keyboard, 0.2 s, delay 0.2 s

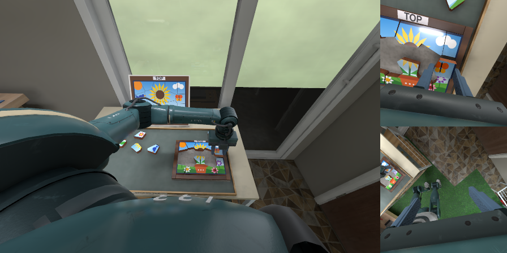R 444 88 34, 0 100 0, 85 0 -53, 110. L 131 530 352, 0 100 -1, 100 0 -4, 43. Base. Head 32 46. Camera 1369, 0 72 70, 100 0 0

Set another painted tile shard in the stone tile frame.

L> d1 x10
